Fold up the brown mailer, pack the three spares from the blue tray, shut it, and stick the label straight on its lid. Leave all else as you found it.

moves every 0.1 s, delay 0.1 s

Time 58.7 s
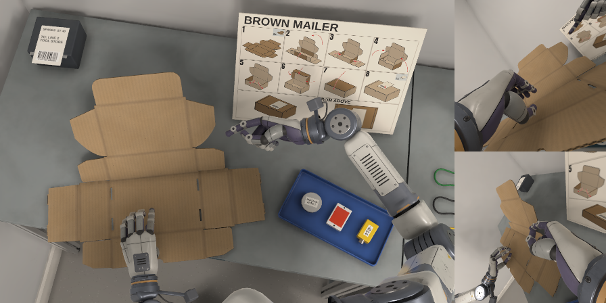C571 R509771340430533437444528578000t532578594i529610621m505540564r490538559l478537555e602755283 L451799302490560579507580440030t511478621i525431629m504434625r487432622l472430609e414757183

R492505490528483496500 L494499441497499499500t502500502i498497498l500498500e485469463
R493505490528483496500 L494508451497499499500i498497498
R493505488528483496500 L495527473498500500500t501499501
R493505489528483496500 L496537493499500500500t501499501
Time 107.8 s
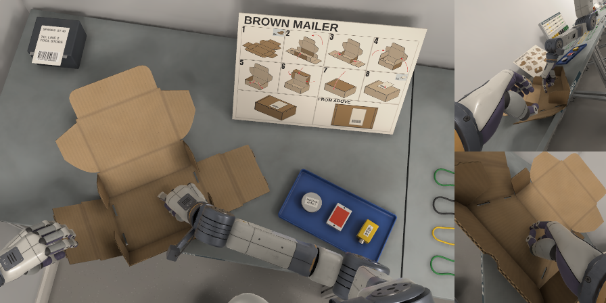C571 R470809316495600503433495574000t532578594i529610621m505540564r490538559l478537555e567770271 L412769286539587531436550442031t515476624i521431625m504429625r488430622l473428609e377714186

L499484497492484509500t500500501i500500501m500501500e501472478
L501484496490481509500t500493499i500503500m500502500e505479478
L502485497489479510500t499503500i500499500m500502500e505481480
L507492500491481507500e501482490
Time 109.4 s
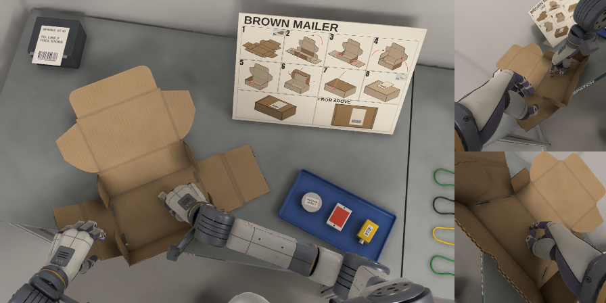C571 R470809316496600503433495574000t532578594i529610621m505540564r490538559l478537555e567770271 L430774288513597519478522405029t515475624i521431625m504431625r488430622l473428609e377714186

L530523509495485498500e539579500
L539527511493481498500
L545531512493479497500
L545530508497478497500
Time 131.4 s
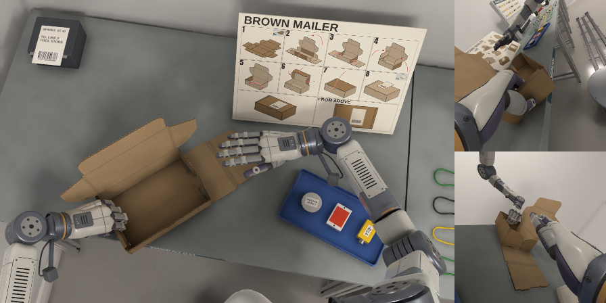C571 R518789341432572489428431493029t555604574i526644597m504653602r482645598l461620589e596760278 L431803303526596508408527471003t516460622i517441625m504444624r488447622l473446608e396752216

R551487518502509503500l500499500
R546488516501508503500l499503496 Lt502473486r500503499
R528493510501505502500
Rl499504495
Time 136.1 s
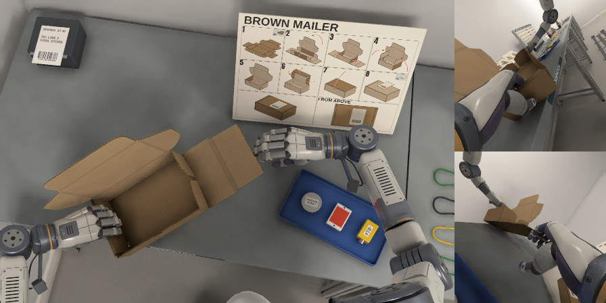C571 R520788342423563496437422496057t515511625i521582626m504583625r487583622l472585609e596762273 L429803303550584520419554477003t518459622i522441626m504443624r488445622l473444609e401756215

R483479494500498502500 L504507501493499512500
R485488495499497502500 L505507502491499516500
R487497498500496501500 L505507502490499517500
R488506499500496500500m499500500 L505507502490500517500
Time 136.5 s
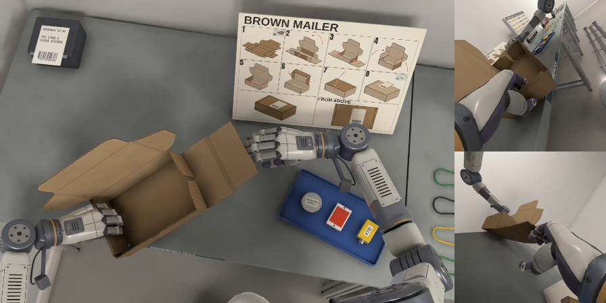C571 R515783339422562493439421495056t515511625i521582626m504583625r487583622l472585609e595763274 L430803303534593513411536473003t518460622i522441626m504443624r488446622l473446609e398753215

R488510500500495500500 L505508502490500517500
R488513499499495500500 L505508502490500518500
R487513500500494500500 L505509502490500518500
R486514499500494500500 L504509501491500517500
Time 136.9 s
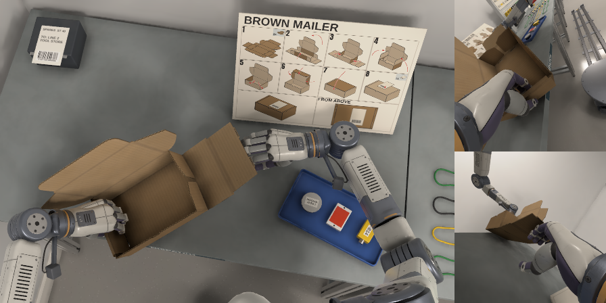C571 R511788338422561487439421490056t515511625i521582626m503583625r487583622l472585609e590763277 L431803303512599501405511470004t518463623i522443625m504445623r488448621l473446609e395750219

R485512499500493500500 L504509501491500517500
R478503498500490499500m501500500 L503509501490500517500
R470492496500487499500 L503510501490500517500
R463487496500485499500 L500510500493499512500
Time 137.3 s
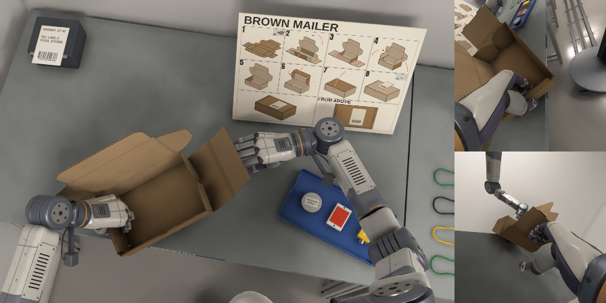C571 R503789337425561477441421482056t515511625i521582626m504581625r487583622l472585609e583763284 L432803304490599490405488470004t518463623i522444625m504445623r488448621l473446609e395749226

R461489494500484499500
R465493493501488497500m500502500
R471496492503493494500
R478502492505497491500i500502500e498497505
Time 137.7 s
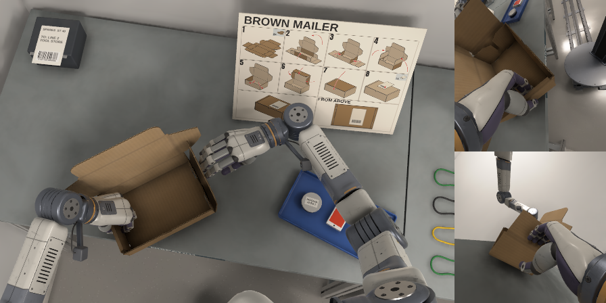C571 R489786333433566466441425470056t515511625i521581625m504583625r487583622l472585609e573761291 L433803304486598488406483470004t518463623i522444625m504445623r488448621l473446609e395749228

R482506493506499488500i500503500
R486512494507500486500 L497509498
R488516495508500484500
R488516495508500485500i499504500
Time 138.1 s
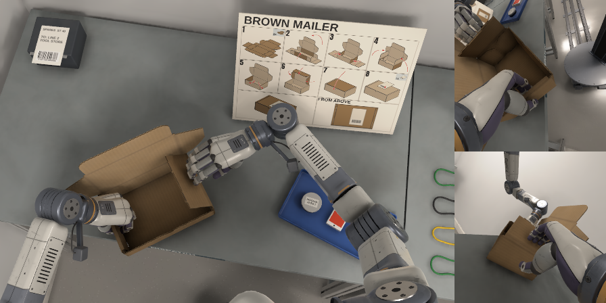C571 R485790331447580473429441463058t515511625i521583625m504584625r487583622l472585609e574760293 L432803304486598488406483470003t518463623i522444625m504445623r488448621l473446609e395749228

R488513495507500487500i499502500
R486509494504501490500i500499500m499499501
R484504493503501493500
R485500493505500490500m500499501
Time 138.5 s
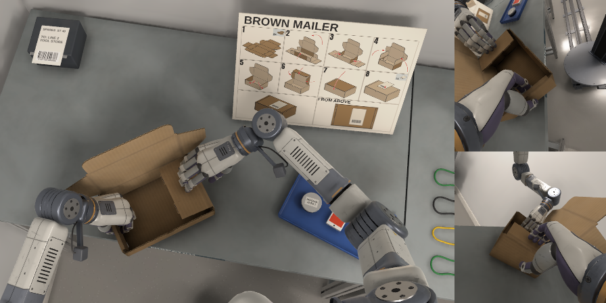C571 R481793329456587478422451461057t515511625i521583625m504584625r487583622l472585609e573759294 L432803304485598488406482470003t518463623i522444625m504445623r488448621l473446609e395749228

R488497495507499487500
R493497498505500490500
R497500500
hold
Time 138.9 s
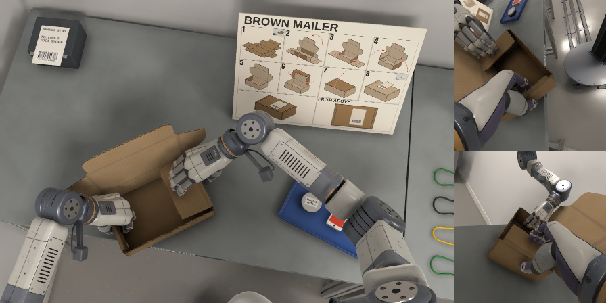C571 R478792328467593484417464458056t515511625i521583625m504582626r487583622l472585609e573758296 L432803304485598488406482470003t518463623i522444625m504445623r488448621l473446609e395749228

R499502501500500499500
R499501501
hold
hold
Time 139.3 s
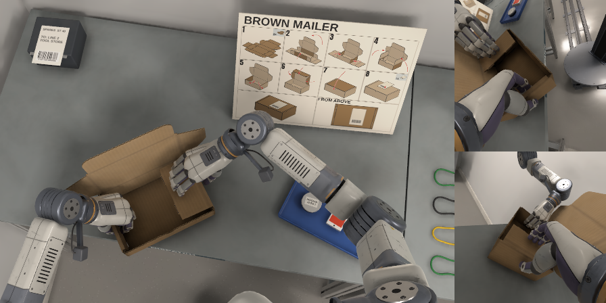C571 R478792328468593484417464458057t515511625i521583625m504583626r487583622l472585609e573758296 L432803304485598488406482470003t518463623i522444625m504445623r488448621l473446609e395749228

R499503498500501499500t500504500i500495500m500494500r500495500l500495500
R499504496501502498500
R499508497503501494500t500504500i500495500r500495500l500495500
R499509500505501491500t500504500i500495500m500494500r500495500l500495500
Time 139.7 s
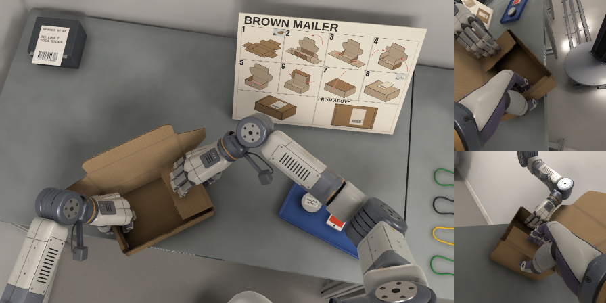C571 R479793326471595486415467459049t515514625i521578625m504579626r487579622l472580609e574758296 L432803304485598488406482470003t518463623i522444625m504445623r488448621l473446609e395749228

R499511502504500491500t500499500i500495500m500494500r500495500l500495500
R500512502503500493500i500495500m500499499r500495500l500495500
R501512502502498495500t500506499m500497499r500495500l500496500
R502511502501497497500t500509499i500497499
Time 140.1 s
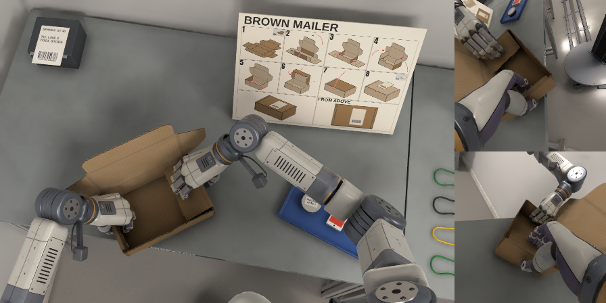C571 R479797327480598490413478457044t515515625i521574626m504576625r487572622l472574609e573757297 L432803304485598488406482470003t518463623i522444625m504445623r488448621l473446609e395749228

R502510502501496498500t500509499i500497499m500497499r500497500l500498500
R502510501501496498500t500506500i500496500m500497500r500499500l500497500
R502509501501496498500t500504500i500496500m500497500r500499500
R502507501500497499500i500495500m500497500r500499500l501497500 L497509498499500500500
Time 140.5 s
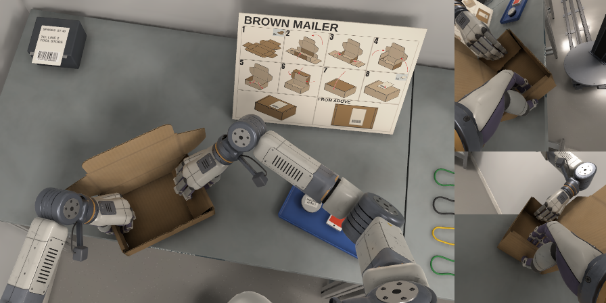C571 R481801327483598491415481451031t515525624i521571625m504572625r487570622l472570609e572757298 L432803304485598488406482470003t518463623i522444625m504445623r488448621l473446609e395749228

R502505502500497500500t500504499i500494499m500497499l501497500 L497509498501500497500
R502505502500496500500t500505499i500494499m500496500r500499500l500497500 L496509498503500493500
R503504503499496500500t500505499i500494499m500497500r500499500 L496509497504500491500
R503503503499497501500t501505499i500494499m500497500r500499500l500498500 L496509497504500490500
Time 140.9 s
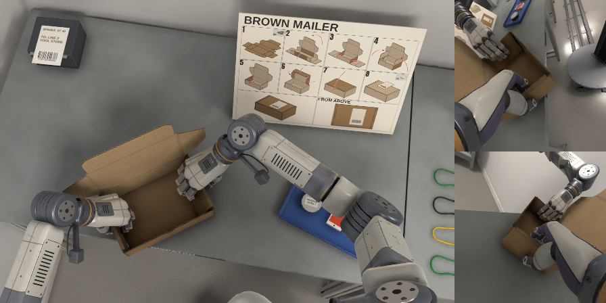C571 R482802328483598489417480448022t515530623i521568625m504568625r487569622l472567609e571756299 L432803304495600493405493469003t518462623i522443625m504445623r488448621l473446609e394749225

R503503503498497502500t501506499i500493499m500497500r500498500l500498500 L496509498504500491500
R503503503498496502500t501506499i500492499m500497500l500498500 L497509498504500491500
R503503503498497503500t500506498i500491498m500496499r500498500l500498500 L497509498503500494500
R503504503498498503500t500507498i500489498m500495499r500498499l500498500
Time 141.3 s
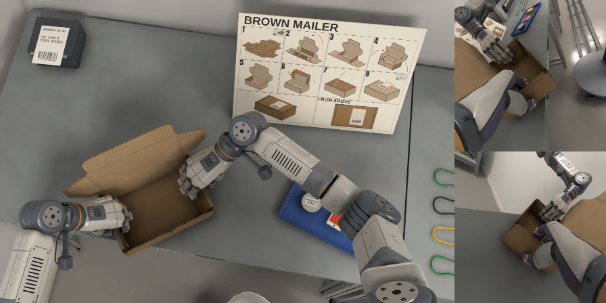C571 R482802328480597487420476445019t516534622i521568625m504567625r488567622l472565609e570756299 L432803304505600498405504469003t518461623i522442625m504444624r488447622l473446609e394750221

R503504503498499503500t500508498i500488497m500495498l500498500
R503503503t500508498i500487497m500494498r500498500
R503503502499500501500t500509497i500486496r500499500
R502503502t500510497i500485496m501493498
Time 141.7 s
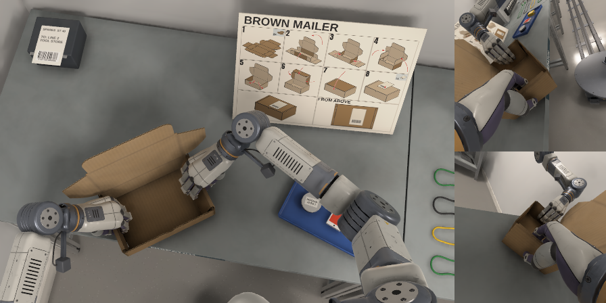C571 R482802328477596484421472445018t516535622i521568626m503567625r487565621l472563609e570756299 L432803304506600498405505469003t518461623i522442625m504444624r488446622l473446609e394750221

Rt500511497i500484496r500498500
R502503502500500499500t501511496
Rt501513495i500483495m500493497
R503503502499500500500t501514495m500492497r500497499
R503503503497500503500i499482495
R503503503496500505500t501515494i499481494
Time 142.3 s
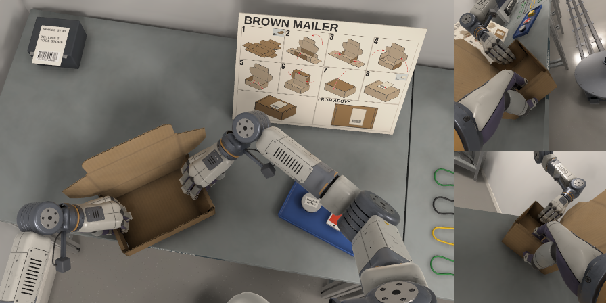C571 R482802328476596484422471445017t516535622i521568626m504566625r487564621l472563609e570756299 L432803304506600498405505469003t518461623i522442625m504444624r488446622l473446609e394750221

R504502503495500507500t501516494m501491497
R504502503496500506500t501517494i500480494r501497499
R503501503497500504500t501518493i500479493r501496499l501498500
hold
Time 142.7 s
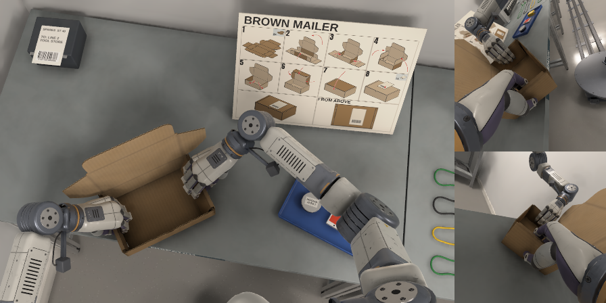C571 R483802328468592478425461447014t516537622i521567626m505566625r488564621l472563609e570757298 L432803304506600498405505469003t518461623i522442625m504444624r488446622l473446609e394750221

Rt501518492i499479493m500491496
R501501502
Rt501522491i499477492m500489496r500497499l500497499
Rt501523490
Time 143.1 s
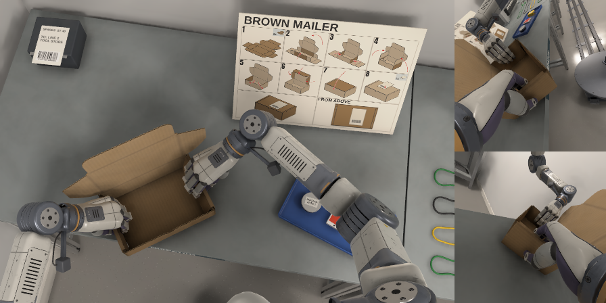C571 R483802328468592478425461447013t516537622i521566625m504564625r488563621l473562609e570757298 L432803304506600498405505469003t518461623i522442625m504444624r488446622l473446609e394750221

hold
Rt502524489r500497499
hold
hold
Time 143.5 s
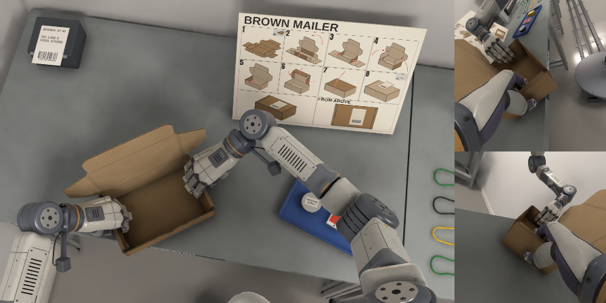C571 R483802328468592478425461447010t516538622i521563625m504562624r488561620l472561609e570757298 L432803304505600498405505469003t518461623i522442625m504444624r488446622l473446609e394750221

hold
hold
R498501500502503497500t501518493i499484495m500494498r500499500
R496500498504505493500t500506498i500495498m500498499l500499500
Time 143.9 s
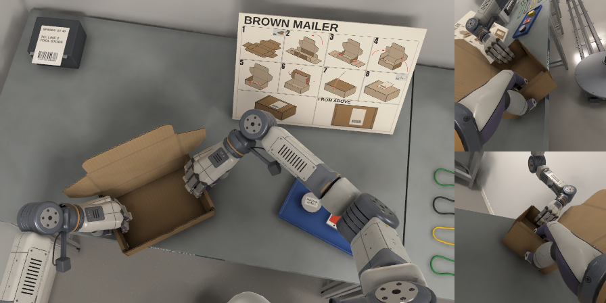C571 R483802329468592478425461447009t516538622i521563625m504562624r488561620l472561609e570757298 L432803304505600498405505469003t518461623i522442625m504444624r488446622l473446609e394750221

R494502497507505489500t500499500i500501500m500501500r500501500l500501500
R492505497508504487500t500498500i500504500m500504500r500504500l500503500
R492507498509502486500l500504500
R493507498508501487500i500502500m500502500r500502500
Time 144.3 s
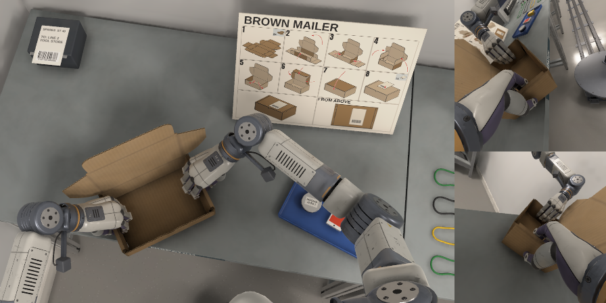C571 R482803328482598489417478449016t515533623i521565625m504564624r488563621l472563609e571757298 L432803304505600498405504469003t518461623i522442625m504444624r488446622l473446609e394750221

R495506499507500489500l500501500
R496505499506500491500t500502499
R496503499t501503499
R497501500501500498500
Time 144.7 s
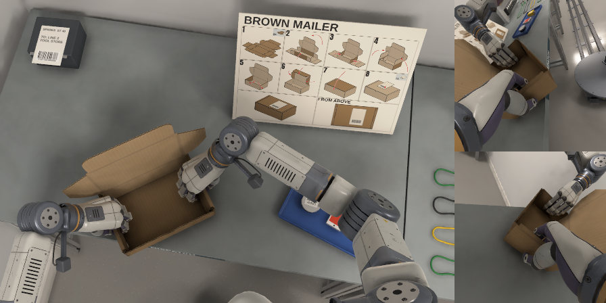C571 R482806328496600498415496448018t516532623i521566625m504565624r488564621l472565609e570755300 L432803304505600498405505469003t518461623i522442625m504444624r488446622l473446609e394750221

Rt501504498
Rt500505498
Rt500505498
R498501500t499494502i500496500m500497501r500497501l500495500
R498501500500499500500
R499501501500498500500t499494502i500496500m500496500r500497501l500495500
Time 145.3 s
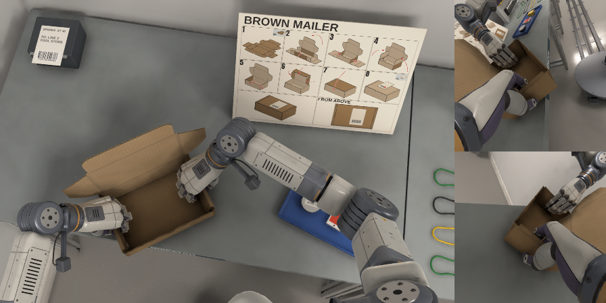C571 R482806327497600498415496448020t515528623i521563625m504563625r488562621l472561609e569755300 L432803304505600498405505469003t518461623i522442625m504444624r488446622l473446609e394750221

R501501502500497500500i500496500m500495500r500495500l500495500
R502500503499497501500i500496500m500495500r500495500l500496500
R503500503498497502500t501504499i499498499m500500499l500501500
R504500504497498503500t502516496i499493497m500497498
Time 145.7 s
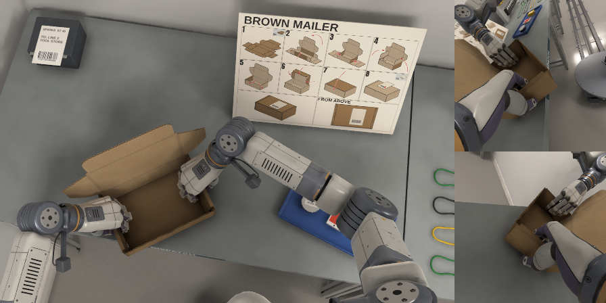C571 R482805328496600498417495445020t515526624i522562626m504560626r488558622l472556609e569755301 L432803304506600498405505469003t518461623i522442625m504444624r488446622l473446609e394750221

R504500504496498505500t503527491i499486495m500494497r500496498
R504500504496499505500t503531487i499481493m500491496r500494498
R503500503497500505500t503526488i499480492m500490495r501494498
R500500502497500504500t503524489i499482493m501491497r501495498l500497500
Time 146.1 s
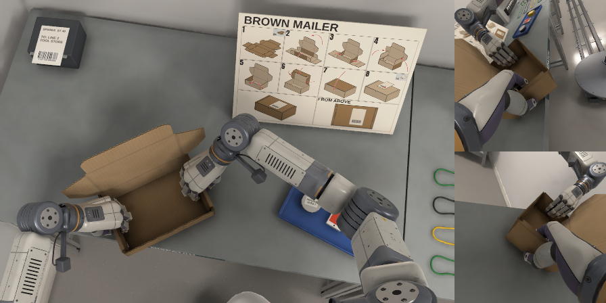C571 R483805328489599493419487443003t516540621i520559624m504558624r487555621l472559609e570755300 L432803304505600498405505469003t518461623i522442625m504444624r488446622l473446609e394750221

Ri500481493m501491497r501495498
Ri500480492l500497500
Rt503525488i499480492m500490496l500497500
hold
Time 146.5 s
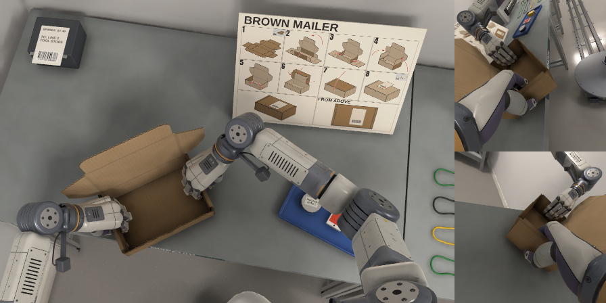C571 R483805328487599491419484443003t516539622i519558625m504556625r488555621l472555609e570756300 L432803304505600498405505469003t518461623i522442625m504444624r488446622l473446609e394750221

R499501502 L499508500
R499501508500501500500 L499505507
R499501516 L498502515499501500500
R499501524500502500500 L497501525
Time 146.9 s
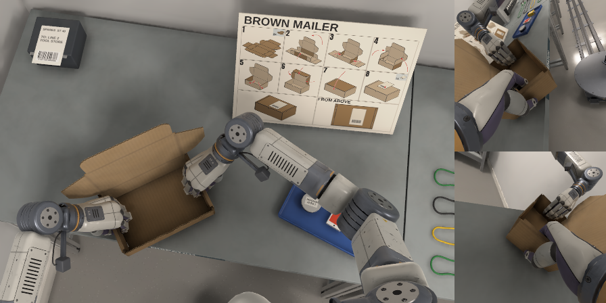C571 R483805330487599491419484444002t515539622i516557625m504556625r488555621l472555609e569755301 L432803305505600498405505470003t518461623i522442626m504444624r488446622l473446609e395750224

R498501527500502500500 L496502530500502500500
R499501529500503500500 L497502533500502501500
R499500530t503526487i504480491l500498499 L497502533500502501500
R499500529500502500500 L497502532
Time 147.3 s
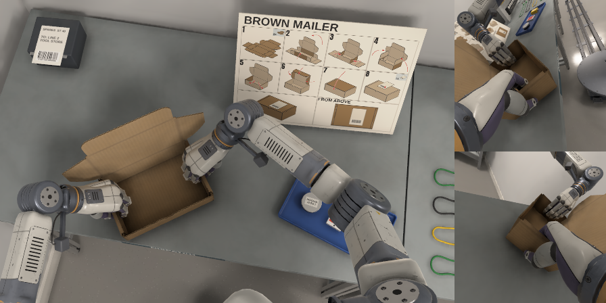C571 R482806340487599491418484446002t515539622i516557625m504556625r488555621l472555609e563751306 L431803317505600497404504472003t518461623i522442626m504444624r488446622l473446609e398750236

R498500528501502500500 L496502531500502500500
R499500525501503500500 L496502528
R499500520501502499500 L497502523
R499502512501501497500 L498504513
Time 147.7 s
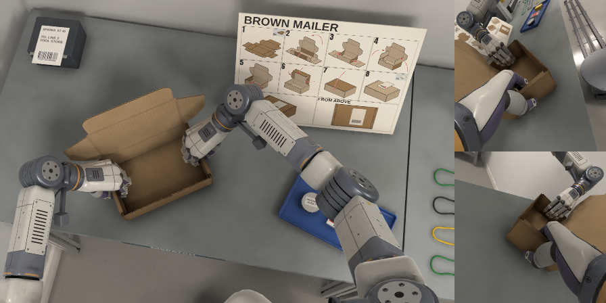C571 R482805351487599492416485448002t515539622i516557625m504556625r488555621l471554609e557747310 L430803329506600497404505474003t518461623i522442626m504444624r488446622l473446609e402749248

R499504504503501494500 L499506505
R499506500504501492500t503526488r500497499l500499500 L499508500
R499507500504501492500 L499509500
hold
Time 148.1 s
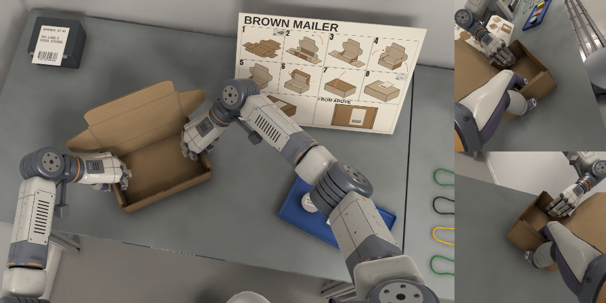C571 R482806352494600496415493447003t515539622i516557625m504556625r488554621l472553609e555745311 L429803330506600498404505474003t518461623i522442626m504444624r488446622l473446609e403748249

R500507501
hold
hold
R500505501501499499500t501514495i503488496m500496498r500499500l501500500 L500508500501500501500t500485494i499510496m500503498r500502499
R500503502t500501500i500499500m500499500r500500501l500501500 L500507500503500502500t501500500i500501500m500501500r500501500
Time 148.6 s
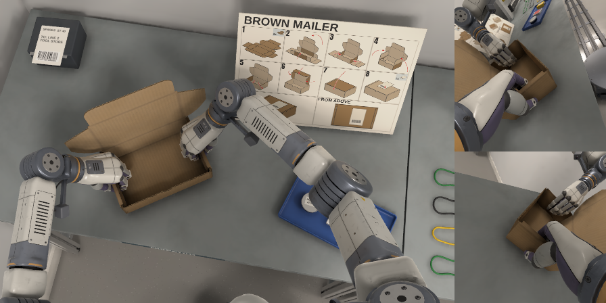C571 R481806352497600498415497447004t515538622i518557625m503556624r487554621l472553609e555745311 L429803330505600499403504474004t518461623i522442626m504444624r488446622l473446609e403749249

R500503501501500500500t500498500i499502500m500502500r500502500l500502500 L501507500503499502500t500502500i500498500m500498500r500498500l500498500
R499503501500502500500t500496500i499504500m500504500r500504500l499505500 L501507501501497501500t500504500i500496500m500496500r500496500l500495500
R499503500500504500500t500492501i500508500m500509500r500512500l499510500 L501503502500496500500t499508500i500491499m500491500r500488500l500490500
R499501499500504500500t500491501i502509500m500511500r500509500l500513500e505500500 L501500501500496500500t497510501i499492499m500491501r500488500l500491500
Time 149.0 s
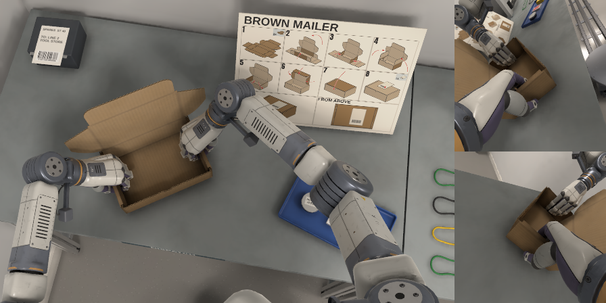C571 R481807353497600498414497450016t515531623i517563625m503563625r487563621l471561609e555746311 L430805331504600501404504471017t518468623i522435625m504437624r488438622l473438609e403750247

Rt500494501i503506500m501507500r500507500l501509500e505500501 Lt497507501i499496500m500495501l500491500
Ri503504501m501502501r500503500l501506500 L501500500t498503501m500498501l499494500
R499500500t500499501i503500501
L500500501
